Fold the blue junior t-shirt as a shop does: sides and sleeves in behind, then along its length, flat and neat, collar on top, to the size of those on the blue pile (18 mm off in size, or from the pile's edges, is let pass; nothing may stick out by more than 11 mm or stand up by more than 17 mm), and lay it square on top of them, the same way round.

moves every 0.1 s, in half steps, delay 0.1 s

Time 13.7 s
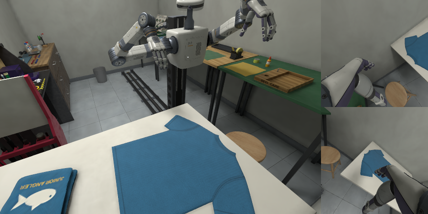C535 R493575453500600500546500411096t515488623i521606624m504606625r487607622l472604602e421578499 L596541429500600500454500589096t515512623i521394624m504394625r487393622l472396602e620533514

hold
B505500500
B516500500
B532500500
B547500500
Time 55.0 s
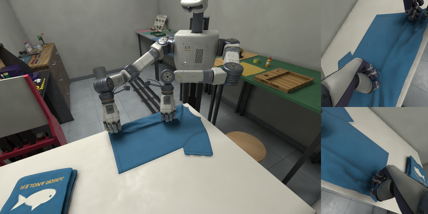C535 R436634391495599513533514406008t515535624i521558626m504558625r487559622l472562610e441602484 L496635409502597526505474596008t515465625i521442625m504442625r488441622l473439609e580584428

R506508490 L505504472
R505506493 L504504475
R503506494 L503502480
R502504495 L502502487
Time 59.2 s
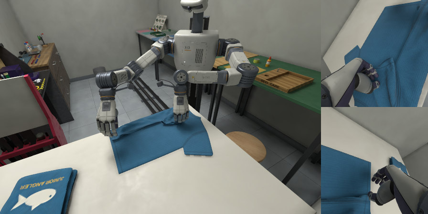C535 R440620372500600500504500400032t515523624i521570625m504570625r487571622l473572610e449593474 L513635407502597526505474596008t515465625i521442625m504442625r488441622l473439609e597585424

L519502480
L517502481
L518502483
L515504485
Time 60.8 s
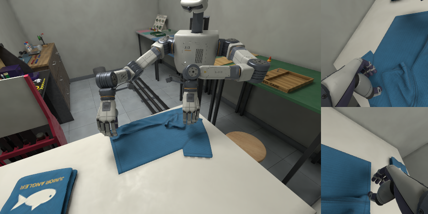C535 R440620372500600500504500400032t515523624i521570625m504570625r487571622l473572610e450593474 L523625394501599514509486599042t515482625i521425626m504425625r488425622l472422610e608579423

L524484461489504501500
L523488464489504501500
L523490464488504500500
L519492469489504501500
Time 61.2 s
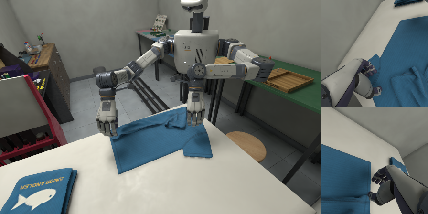C535 R440620372500600500504500400032t515523624i521570625m504570625r487571622l473572610e450593474 L527622387500600508512492599042t515482625i521425626m504425625r488425622l472422610e612578423

L519494469491504500500
L516496475494504501500
L513498479496502500500
L508498489496500500500
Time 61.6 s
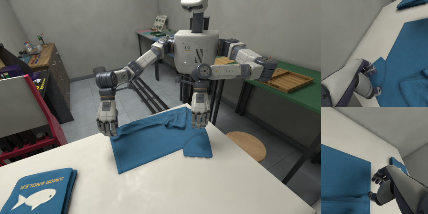C535 R440620372500600500504500400032t515523624i521570625m504570625r487571622l473572610e450593474 L531620381500600502515498599042t515482625i521425626m504425625r488425622l472422610e616577424

hold
hold
L500500500
hold
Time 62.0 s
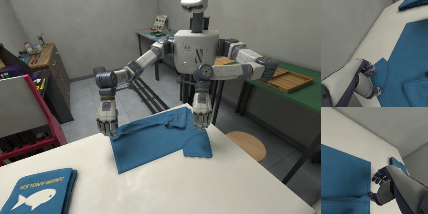C535 R440620372500600500504500400032t515523624i521570625m504570625r487571622l473572610e450593474 L532620380500600500515500599042t515482625i521425626m504425625r488425622l472422610e617577424

R497500502 L497500499
R493500504500502500500 L494500501500502500500 B500500502
R486500508 L486500503 B500500505
R480500513500504500500 L481500504500504500500 B500500508
R474500519500504500500 L475500505500504500500 B500500511
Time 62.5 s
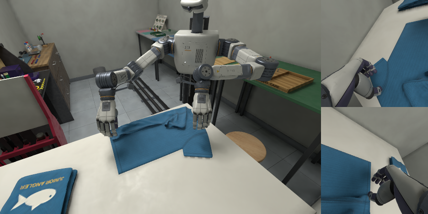C535 R440620372500600500504500400032t515523624i521570625m504570625r487571622l473572610e449593474 L531620380500600500515500599042t515482625i521425626m504425625r488425622l472422610e617577424

R467500523500506500500 L468500504500506500500 B500500513
R461500529500506500500 L463500507500506500500e469494497 B500500515
R456500532500508500500 L458500507500508500500e469492497 B500500517
R450500537500508500500e464510534 L452500508500508500500 B500500519
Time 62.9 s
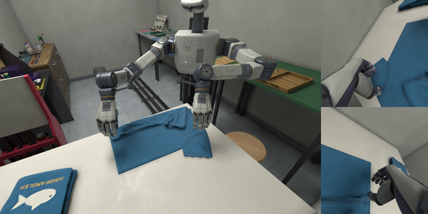C535 R440620372500600500504500400032t515523624i521570625m504570625r487571622l473572610e448595473 L532620379500600500515500599042t515482625i521425626m504425625r488425622l472422610e616577426

R446500539500510500500e460510536 L448502509500510500500 B500500520
R443498541500510500500 L443498509500510500500 B500500522
R440502545500510500500 L442500512500510500500 B500500523
R438500544500510500500 L442500512500510500500 B500500524
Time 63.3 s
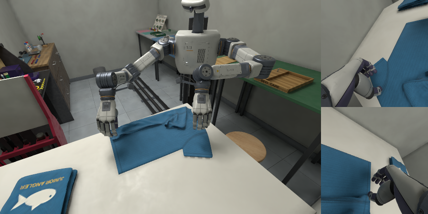C535 R440620372500600500504500400032t515523624i521570625m504570625r487571622l473572610e444597473 L532620379501600500515500599042t515482625i521425626m504425625r488425622l472422610e615576428

R436500545500512500500 L438500512500512500500 B500500524
R436500545500512500500 L438500512500512500500 B500500524
R437500547500510500500 L438500512501512502500 B500500525
R437500547500510500500 L440500511500510500500 B500500524
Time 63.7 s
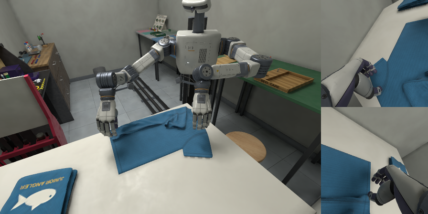C535 R440620372500600500503500400032t515523624i521570625m504570625r487571622l473572610e442599473 L531620380500600500515500599042t515482625i521425626m504425625r488425622l472422610e614577432

R438500546500510500500 L441500510500510500500 B500500524
R439500543500510500500 L442500512500510500500 B500500523
R443500541500510500500 L446500510498510501500e459492500 B500500522
R448500538500510500500 L450500509498508501500 B500500520
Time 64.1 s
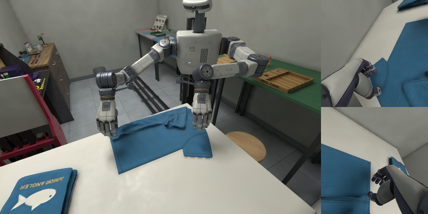C535 R439620372500600499504499400032t515523624i521570625m504570625r487571622l473572610e440600473 L531620380500600501515499599042t515482625i521425626m504425625r488425622l472422610e612577436

R453500535502508499500 L454500507500508500500 B500500518
R456500532502508499500 L456500508500508500500 B500500516
R462500526500506500500 L463500507500508500500 B500500514
R469502522500506500500 L469500506 B500500512
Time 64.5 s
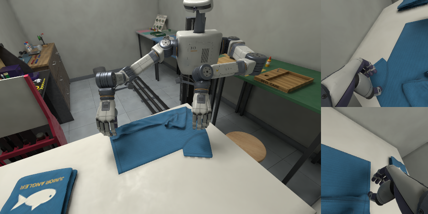C535 R439620372500600500503500400032t515523624i521570625m504570625r487571622l473572610e438600473 L531620380500600500516500599042t515482625i521425626m504425625r488425622l472422610e611576439

R476500518 L477500504500504500500 B500500510
R480500513 L481500504 B500500507
R489500509500502500500 L489500501500502500500 B500500504
R495500503
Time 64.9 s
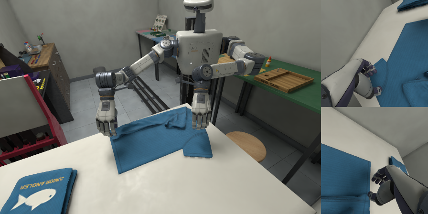C535 R439620372500600500504500400032t515523624i521570625m504570625r487571622l473572610e437601473 L531620380500600500516500599042t515482625i521425626m504425625r488425622l472422610e610576440

hold
hold
hold
R504500491t500497500i500504500m500503500r500504500l500504500 L501500493t500499500i500501500m500501501r500501500l500501500
R508500482 L500500484500498500500
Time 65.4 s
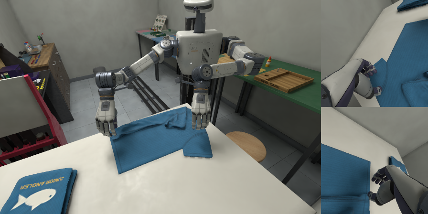C535 R439620372500600500503500400032t515523624i521570625m504570625r487571622l473572610e437601473 L531620380500600500516500599042t515482625i521425626m504425625r488425622l472423610e610577440

R516502471500502500500i500503500m500503500r500503500 L500502475m500501500
R519504464 L499504469500496500500
R520504457498502501500 L500506463
R523504451498502501500 L500506459498496501500
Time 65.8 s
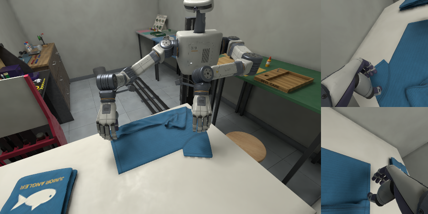C535 R442621367500600500502500400038t515521624i521574626m504573625r487574622l473576610e440600469 L531621375500600500514500599040t515481625i521426626m504426625r488425622l472423610e607577441

R527508446498502501500 L501508456498496501500
R529510445498502501500 L501512453498494501500
R530512442497504499500 L501516452
R528516443 L499520453497496499500
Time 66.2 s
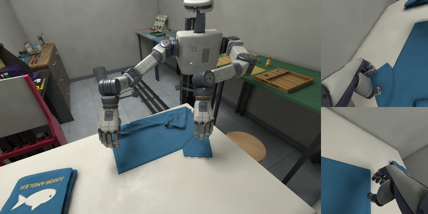C535 R446622357500600499501499400038t515521624i521574626m504574625r487574622l473576610e448598460 L531623367500600500511500599040t515481625i521426626m504426625r488425622l472423610e601578441

R528522443498504501500 L499526457497494499500
R525526447 L500532463
R525534454498502501500 L501538472498494501500
R520538462498502501500 L500540479
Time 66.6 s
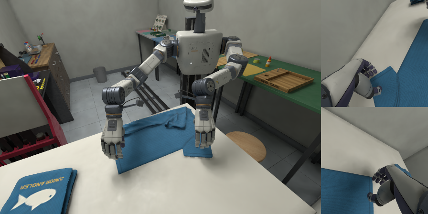C535 R451626346500600498499498400038t515521624i521574626m504574625r487574622l473576610e458595452 L531628359500600499508501600040t515481625i521426626m504426625r488425622l472423610e592579444

R512542473 L498538488498496501500
R508540482498502501500 L499534494497496499500
R504538491 L498528497
R503530496 L499524498
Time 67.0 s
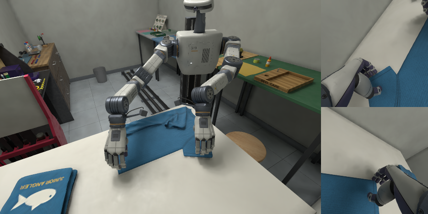C535 R454634341500600498498498400038t515521624i521574626m504574625r487574622l473576610e465593447 L530634357500600498505502600040t515481625i521426626m504426625r488425622l472423610e586582446

R502522499 L500518500
R500518500500502500500 L500516500
R500512500 L502512499
R500508500 L500510500
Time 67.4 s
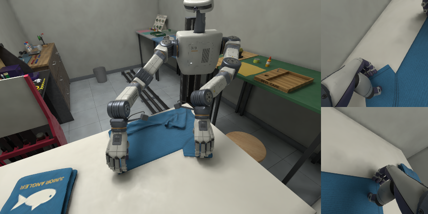C535 R454638341500600497497497400038t515520624i521574626m504574625r487574622l473576610e466595447 L530638356500600498505502600040t515481625i521426626m504426625r488425622l472423610e585584446

R500508500
Rt501499501
hold
Li500500499
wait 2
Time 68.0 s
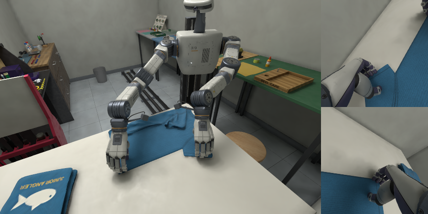C535 R454638341499600497497497400038t514521624i521574626m504574625r487574622l473576610e466595447 L530638357500600498505502600039t515480624i521426625m504426625r488425622l472423610e585585446

R498508501t501503500i500498500m500499500r500494500l500494500 L500504500t500496499i500502500m500501500r500506500l500506500
R499508503t502513498i500493499m500496499 L501504502t501483496i500508499m500505499
R497508504t503528492i499485497m500492498r500494500 L501504502t503468490i499516497m500509498
R499506503t505541483i499478493m500488496r500496500l500497499 L499504503t505459482i499523493m501513496r500502500l500502500
R500504504t504535483i499480493m500488496r500496500l500496500 L499502503t504468485i499519494m501512497r500504500l500504500
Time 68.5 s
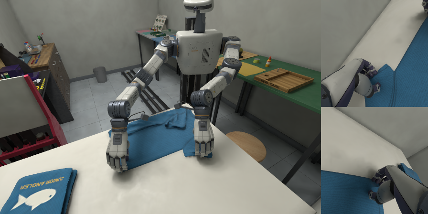C535 R454638342499600498497498400022t516532623i521567625m504570625r487568622l473570610e466595448 L531638357500600498505502600018t516465621i521433624m504430624r488431622l472429610e586585446

Rt502517491i500488496m500491498r500495500l500495500 L500500504t502483492i500514496m500509498r500506500l500506500
R499500507t502509496i500488496m500495500r500495500l500495500 L501500506t502489495i500514496r500506500l500506500
Rt502506499i500488497r500495500l500495500 L501502506t501492497i500514496m500504500r500506500l500506500
R498502505t501503500i499490498m500498501r500496500l500496500 L500502504t500496499i499512497r500505500l500505500
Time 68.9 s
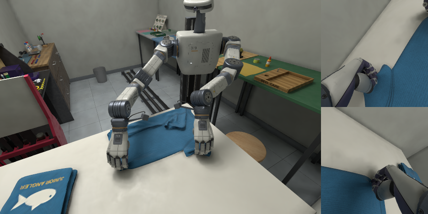C535 R454639343499600497497497400000t517551616i521561623m504559622r487563622l473565609e464597449 L531638358500600497505503600000t517450617i521438624m504440622r488437622l472434610e588585445

R500502504t500502500r500496500l500496500 L500502504t500498500i499510497m500502500r500504500
R499502507t500501500m500498500r500497500l500496500 L498502505t500498500i499510497m500502500r500503500l500503499
Rt501502500i500490497m500497500r500497500 L500504504t500496500i500511497m500503500r500502500
R500504504t501506498i500488496 L500502504t501489495i499515495m500505499l500502500
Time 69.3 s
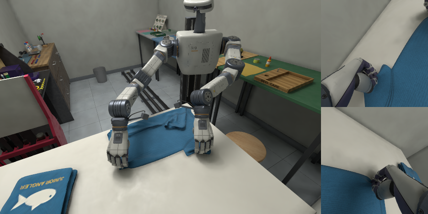C535 R454638344500600497497497400000t516550618i520560625m504558623r487558622l473560609e463598450 L531638359500600497505503600000t517451618i521439625m504441623r488442622l472440609e590586445

R500504504m501497499l500499500 L500504504r500501500
Rt501505499i500489497r500498500l500498500 Lt501491496m500505498r500502500l501502500
Rt500501500i500491497m500498499 Lt501495498i500512496m500503499
Rt500498502i500492498m500499500 L500504500t500498500i500510497r500502500
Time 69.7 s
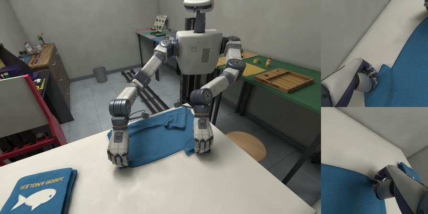C535 R454638345500600497497497400000t517550619i521560625m504557624r487556622l472558609e462599451 L531638360500600497505503600000t516451619i520439625m504443624r488443622l472442609e591586444

Rt499495502i499494498r500499500l500499500 Lt500502502i500508498m500501500l500501500
Rt499494503i499496499m500500501 Lt499505502i500507498
Rt500495502r500499500l500499500 Lt500505502i500506498r500501500l500501500
Rm500501501 Lt500504502i500504499l500501500
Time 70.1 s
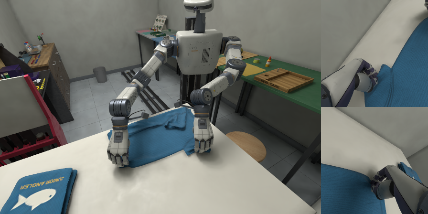C535 R454638345500600497497497400000t515544621i521557625m504556624r487555622l472556609e462599451 L531638360500600497505503600000t516453620i521440625m504443624r488445622l473443609e591586444

Rt500497501i500499500r500499500 Lt500504502i500502500m500499501
Rt500496501i501500500 Lt500504502i500501501
Rt500496502 Lt500504501
Ri500501500 Lt500503501r500501500l500501500
Rt500497501
Rr500499500l500499500 Lt500502501
hold
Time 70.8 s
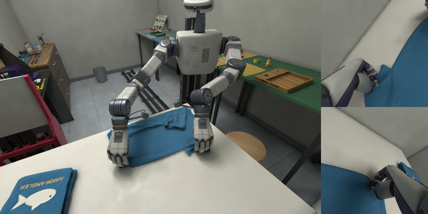C535 R454638345500600497497497400002t515540623i521557625m504557624r487553622l472556609e462599451 L531638360500600497505503600003t515461623i521443625m504443625r488447622l472445609e591586444

Lr500501500l500501500
Rt500501500i500498500 Lt500497499i500502499m500501500
Rt500506499i500496499m500499500 Lt501492497i500504498m500503499
Rt501506498
Ri500496499
Rt501504499m500499500l500499500
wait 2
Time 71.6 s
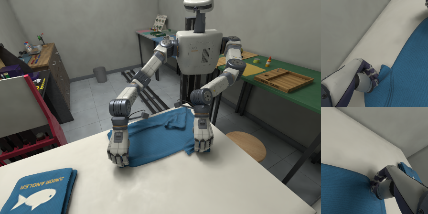C535 R454638345500600497497497400000t515544622i521555625m504555624r487553622l472554609e462599451 L531638360500600497505503600000t516458622i521444624m504445624r488448622l472446609e591586444

Rm500499500r500499500
Rt500504499i500496499 Lt500495499
Rl500499500
R499500498m500499500r500499500 L498498501e501490497
R500496500i499496499 L498492501
R498492501t501503499r500499500 L497486502i500504499
R498490501m500499500r500499500l500499500 L497480504
